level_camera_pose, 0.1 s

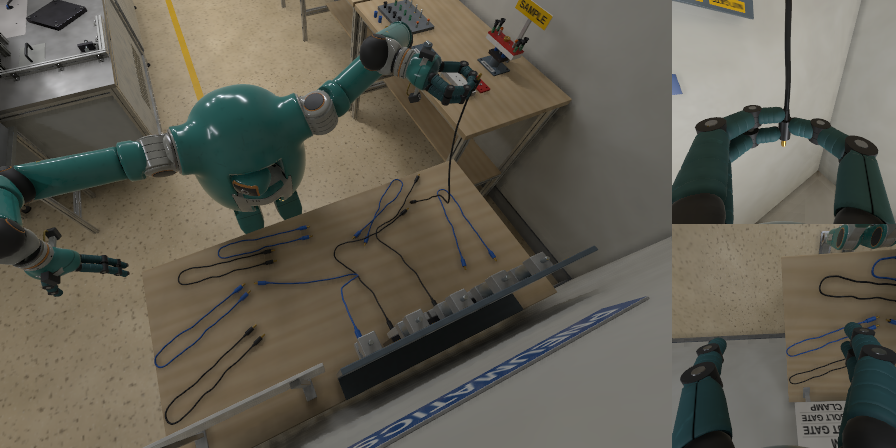R -579 719 222, 0 100 0, 92 0 40, 126, tips 0 -75 146, 12 74 147, -12 74 147. L 302 428 557, 87 0 -48, 48 -1 87, 5, tips 0 13 130, 12 -7 132, -12 -11 131. Base. Camera 974, 2 88 47, 100 -2 0
R355680306500600500592500540126t500500500i500500500m500500500 L576607389587500452548499587005t500500500i500500500m500500500 B500500500

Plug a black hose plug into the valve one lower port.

L569613386578527443559499581000t500484489i500513492m500514492
